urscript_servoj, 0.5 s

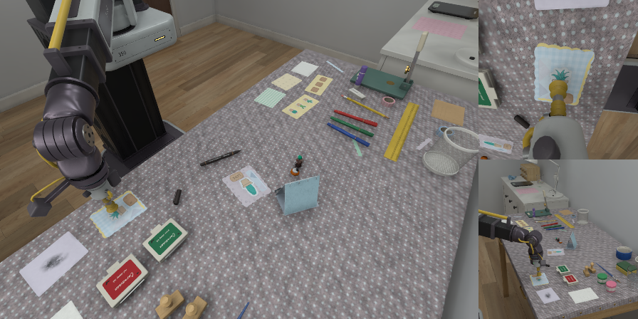R joints 36 81 62 62 0 -75 38, 552 -363 27, 9 -7 -99, -96 -29 -6, 40. Torso joints 560. Camera 933 -381 490, -42 50 -76, 77 64 0
servoj([0.6249, 1.4198, 0.062, 0.062, -0.0034, -1.3090, 0.6576])
rq_move(0)
set_torso([0.560])

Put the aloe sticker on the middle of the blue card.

servoj([0.6248, 1.5295, 0.028, 0.028, -0.0021, -1.2293, 0.6569])
